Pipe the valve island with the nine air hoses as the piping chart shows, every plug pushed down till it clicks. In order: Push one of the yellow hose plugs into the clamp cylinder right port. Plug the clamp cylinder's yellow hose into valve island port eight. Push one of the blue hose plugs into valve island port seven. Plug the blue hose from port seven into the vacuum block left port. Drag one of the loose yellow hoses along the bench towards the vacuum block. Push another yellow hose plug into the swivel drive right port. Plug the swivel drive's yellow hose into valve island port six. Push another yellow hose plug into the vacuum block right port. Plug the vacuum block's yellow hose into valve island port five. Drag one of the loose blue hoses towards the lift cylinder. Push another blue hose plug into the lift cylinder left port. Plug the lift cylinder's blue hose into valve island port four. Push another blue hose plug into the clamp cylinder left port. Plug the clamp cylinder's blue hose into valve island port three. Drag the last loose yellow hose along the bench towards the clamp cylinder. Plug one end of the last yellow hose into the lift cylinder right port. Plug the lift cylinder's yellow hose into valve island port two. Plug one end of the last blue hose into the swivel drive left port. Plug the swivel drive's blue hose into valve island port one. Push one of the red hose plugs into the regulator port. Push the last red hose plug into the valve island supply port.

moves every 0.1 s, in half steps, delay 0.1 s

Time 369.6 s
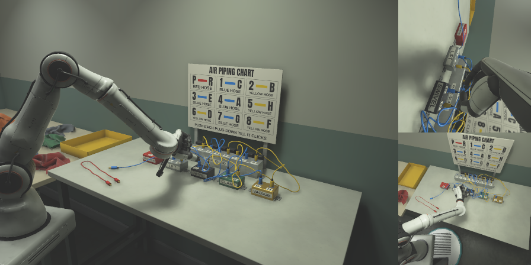C518 R497627562572549548448493585010t524544655i525589657m509562605r486557594l469556584e400524474

hold
R480496488501500502500
R456496472498502504500
R425496453498504507500
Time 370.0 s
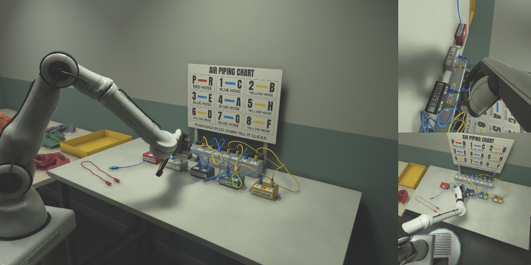C518 R496627561572550548448493585010t524544655i525589657m509562605r486557594l469556584e399523474

R405498444499504511500
R409500459500502518500
R424502483499502527500
R435504509501500538500
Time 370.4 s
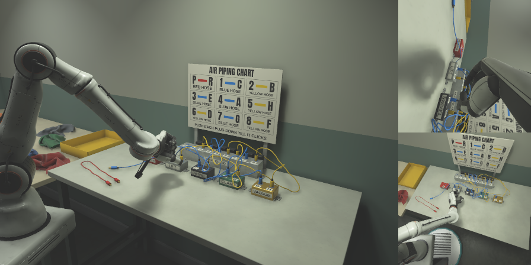C518 R478627551569556546451489586010t524544655i525589657m509562605r486557594l469556584e386517467

R435506525503498547500
R433506532499498552500
R430508534496498555500
R428508536495498556500
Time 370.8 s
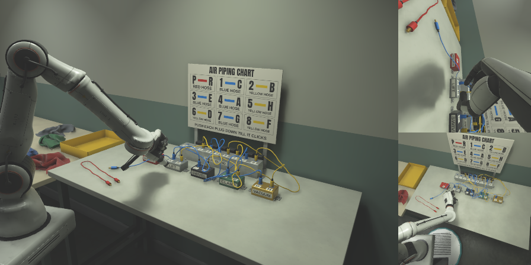C518 R461630556544577546459472587010t524544655i525589657m509562605r486557594l469556584e382516468

R431508536490500554500
R431508536488500554500
R430510537484500552500
R430512537479500551500
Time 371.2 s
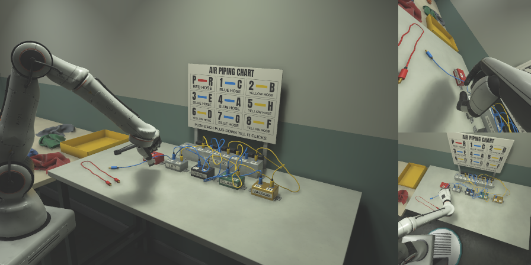C518 R444633563509592539472465589010t524544655i525589657m509562605r486557594l469556584e384517472

R431512539477500548500
R429510540474502547500
R428512539472504544500
R430512537469504538500
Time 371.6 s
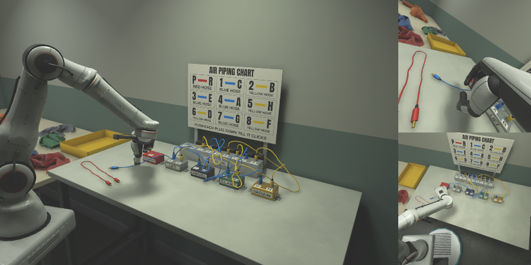C518 R429635570479595523483473595010t524544655i525589657m509562605r486557594l469556584e387519477

R436512535468504534500
R449512529473504524500
R463514521480502517500
R479520509488502510500
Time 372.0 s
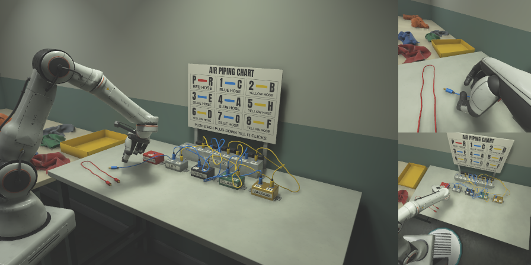C518 R414638577457590502490493599010t524544655i525589657m509562605r486557594l469556584e390523486

R493526504494502508500
R500526500497502505500
R502518499
hold
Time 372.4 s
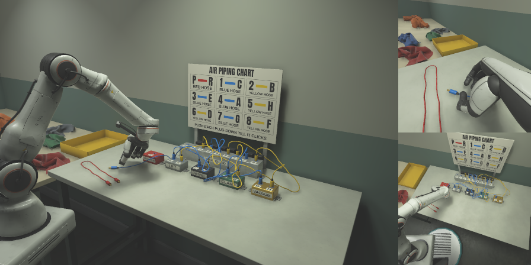C518 R411644578451587495491500600010t524544655i525589657m509562605r486557594l469556584e393526491

hold
hold
hold
hold
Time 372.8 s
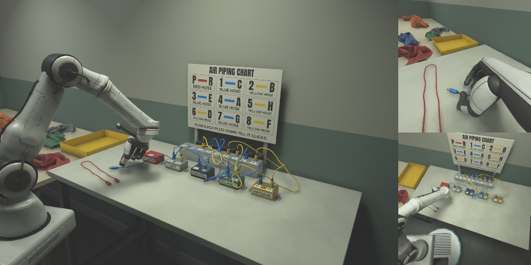C518 R411645578451587496491500600010t524544655i525589657m509562605r486557594l469556584e394526491

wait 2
R482510494500498500500
R467522491
R464526494
R471522496
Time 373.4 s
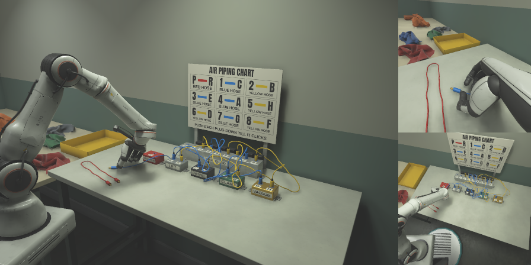C518 R406648577451587495490500600010t524544655i525589657m509562605r486557594l469556584e392526492

R478516495
R483510496
R492504499501500502500
R497504500
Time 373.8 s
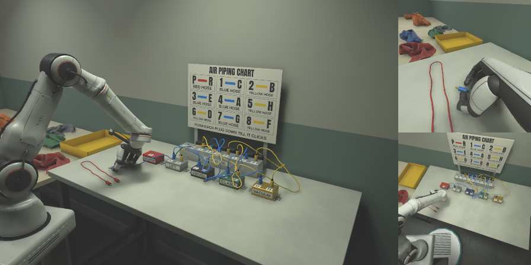C518 R403651576451587495490500600010t524544655i525589657m509562605r486557594l469556584e392526492

R500508497
R500510497
hold
hold
Rt499502500i500497500
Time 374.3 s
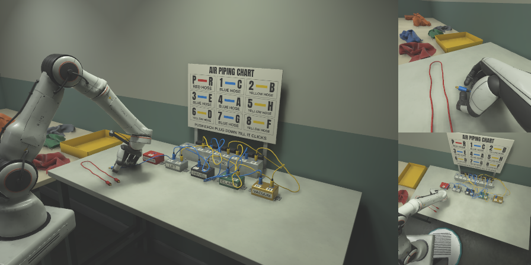C518 R403652577450587495490500600009t525545654i525589656m509562605r486557594l469556584e393527493

Rt499504500i500495500
hold
Ri501496500
Rt499502501i501496501
Rt498502501i500496501
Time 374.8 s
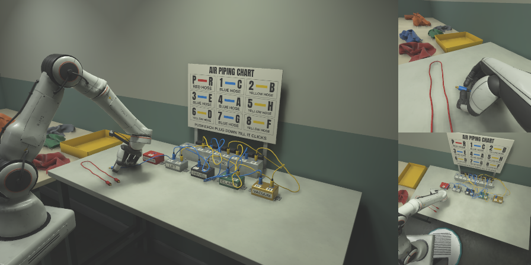C518 R403652577450587495490500600003t526548654i526584656m509562605r486557594l469556584e393527493

Rt499503500i500495500
Rt498504500i500495500
Rt499502499i500497499r500500499l501500500
Rt499508496i501492495m500500496r500501496l501500497
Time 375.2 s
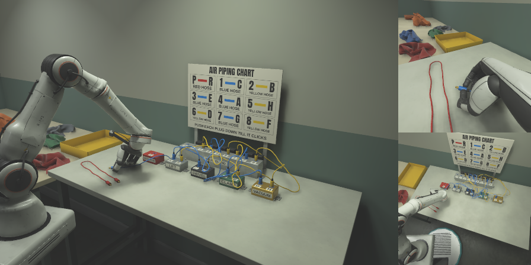C518 R403652577450587495490500600000t526550655i526580657m509562605r486557594l469556584e393527493

Rt501514493i503487492r500500496l501501496
Rt501515493i503486492m500500495r500500496
Rt501515494i503486493m500500495r500500496l501501496
Rr500500496
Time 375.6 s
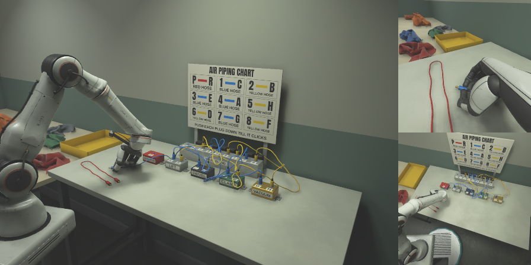C518 R403652576450587495490500600000t526551653i527578656m509562600r486557589l470557580e393527493

Rm500500496r500501496l501501497
Rm500500496r500501496l500501497
Rt500516493i500485492m500500496r500501496l500501497
Rm500500496r500501496l500501497
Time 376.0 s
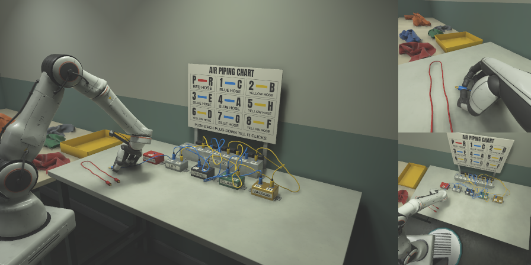C518 R403652576450587495490500600000t526551654i529578656m509562594r486558584l470558576e393527493

R497502497m500501496r499501497l500501497
R497490497502500499500
R499474498503500497500t501516493m500502498r499502498
R503454500509500492500t501514494i503486493
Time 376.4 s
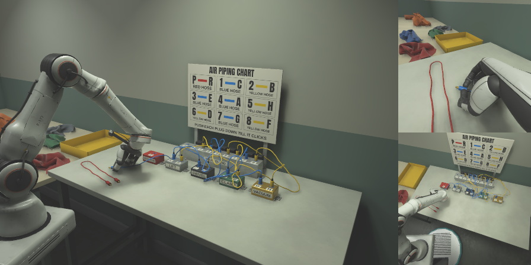C518 R403650576451587496490499600000t525551654i526578656m509563590r486559580l469559573e391525491

R514440501514498486500t501509496i502490495m500501498r500502498l500501499
R536440509521498478500t500507497i501493497r500502499
R562448519527496470500
R588452528532496460500t501509496i502491495m500500501
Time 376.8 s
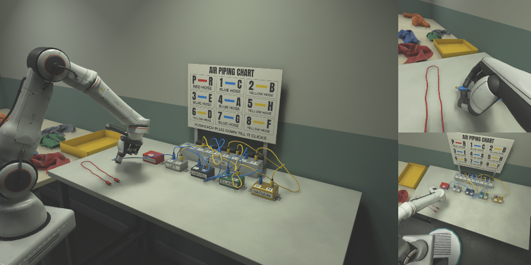C518 R409640579463593507488488599000t525551655i526579657m509564588r486561579l469560572e386521485

R603450534535496451500t501508496i502492495
R609450537534494446500t501510495i502490494
R611454541531494443500t501511495i502489494
R612458542525494443500t501513494i502488493
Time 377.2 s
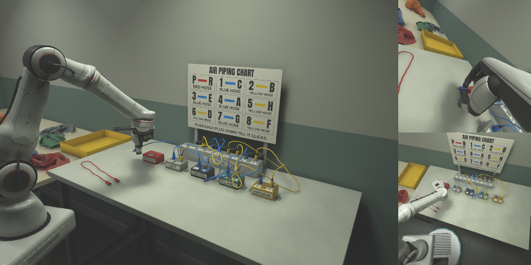C518 R433630588497595530476470592000t525551654i526578656m509564589r486561579l469560572e385520481

R611462541521496444500t502515493i503486492l501499501
R612466542517496442500t502516492i503485491
R611470543514498442500
R612474545511498441500
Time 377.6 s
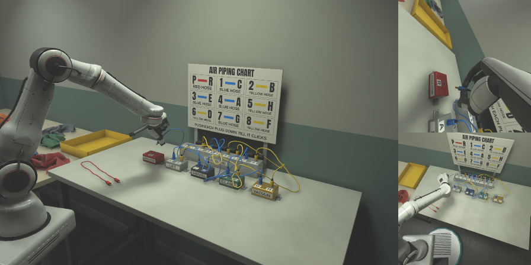C518 R460622598533584543460471587000t525551655i528578656m509564589r486562579l469559572e389522483

R615476545509498441500
R611480543504500442500
R607484542502500446500
R589492536500500456500
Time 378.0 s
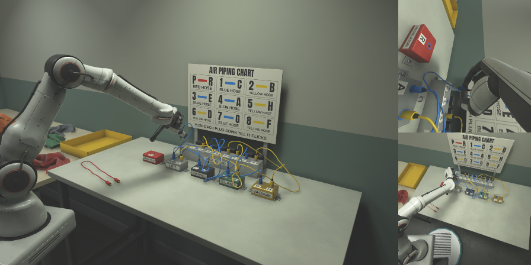C518 R486616608563562547449487585000t525551655i528578656m509564589r486562579l469559572e396527489

R568500526498502466500
R540514517498502478500
R518526509
R504526502499500498500
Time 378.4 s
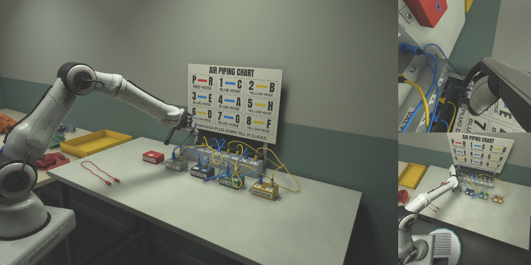C518 R500617613575549546448500585000t525551655i528578656m509564589r486562579l469559572e403533495

R500518500t503515493i501487493
R497508500t502510495i500491495m500500499l500500499
Rt501507497i499493497
hold
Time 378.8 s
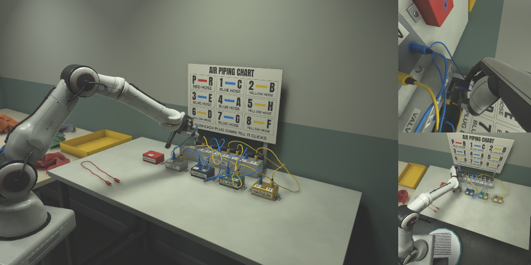C518 R500621614575549545448500585000t525551655i527578656m509564589r486562579l469559572e404535497

Rl501500500
Rm500500501
hold
hold
R499512498501500502500
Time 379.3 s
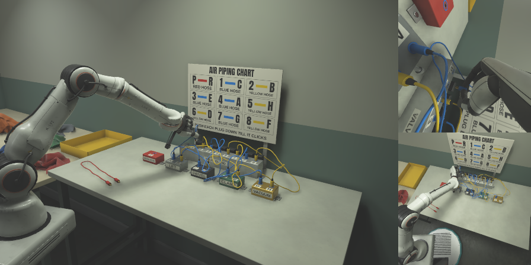C518 R500621614575549545448500585000t525551655i526579657m509564589r486562579l469559572e404535497

R500524497503500503500
R500526497t501508496
R499518498
R499514498
